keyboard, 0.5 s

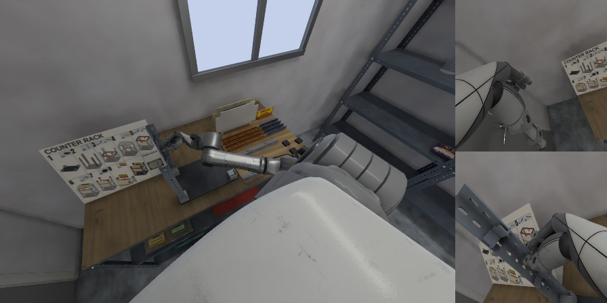R -289 548 426, -84 33 -43, -46 -1 89, 0, tips 17 43 134, 26 56 136, 6 57 135, -11 57 131. L -650 158 -10, 0 100 0, 67 0 -74, 104, tips 9 10 133, 25 -112 135, 7 -113 135, -11 -113 131. Base. Head -42 53. Camera 1591, 0 80 60, 100 0 0

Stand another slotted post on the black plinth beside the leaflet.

R> f7
